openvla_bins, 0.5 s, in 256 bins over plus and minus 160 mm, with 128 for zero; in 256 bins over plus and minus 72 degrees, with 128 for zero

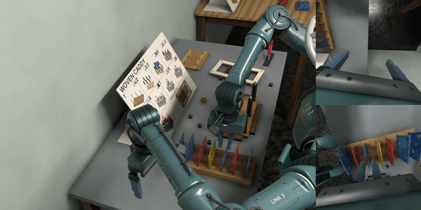R 220 129 1141, 7 77 63, -93 -18 33, 19. L -17 195 930, 8 77 63, -55 56 -62, 110. Base. Camera 954, -8 -77 -63

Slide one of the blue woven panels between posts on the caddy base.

130 148 143 130 128 127 43 128 128 128 128 128 128 255 128 128 128
